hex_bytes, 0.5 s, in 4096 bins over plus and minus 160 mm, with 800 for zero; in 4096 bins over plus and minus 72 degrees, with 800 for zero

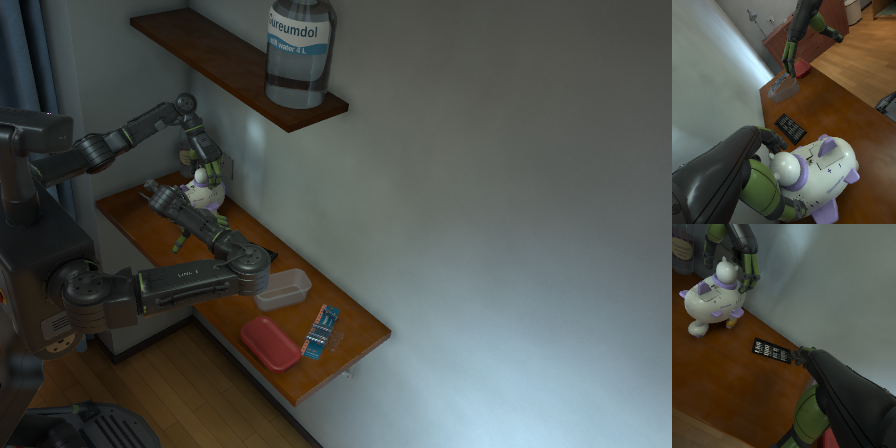R -215 1114 1250, -2 100 4, 72 -1 69, 96, tips 14 -26 114, 21 121 114, 4 121 116, -13 122 112, -28 117 92. L -252 1110 1535, 0 100 -1, -75 1 66, 75, tips 15 -2 125, 24 -91 126, 6 -92 125, -10 -40 66, -22 -39 60. Base. Camera 1271, 9 62 78, 99 -14 0

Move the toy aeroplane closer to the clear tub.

80080080080080080000080080080080080080080080080080080080080080080080A80384A8008008004C87FE7C67FD800835800800842800800800800800800800800800800
